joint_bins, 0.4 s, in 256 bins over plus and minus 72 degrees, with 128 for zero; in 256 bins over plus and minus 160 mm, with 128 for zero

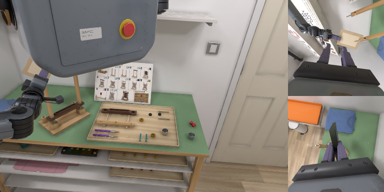R joints 82 28 -90 89 -53 -4 -102, 580 2 1244, 25 50 -83, 93 -37 5, 15. L joints -6 50 -76 127 53 9 72, 322 84 1229, 87 -48 10, 32 40 -86, 36. Torso joints 784. Base. Camera -492 219 1593, 65 -55 -52, -62 -78 5

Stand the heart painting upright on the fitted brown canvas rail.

133 109 115 105 117 135 108 1 128 128 128 128 128 128 128 99 128 128 128 128
